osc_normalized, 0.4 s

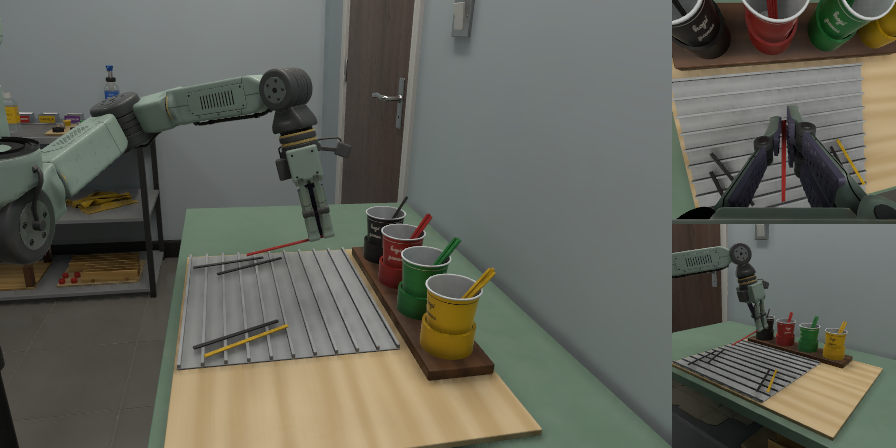R 693 98 132, 23 -19 -96, -11 -98 16, 6. Base. Camera 539 -736 455, 20 92 -35, 98 -20 4

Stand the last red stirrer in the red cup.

[0.509, 0.018, 0.353, 0.050, -0.408, 0.178, 0.87, 0.000, 0.000, 0.000]
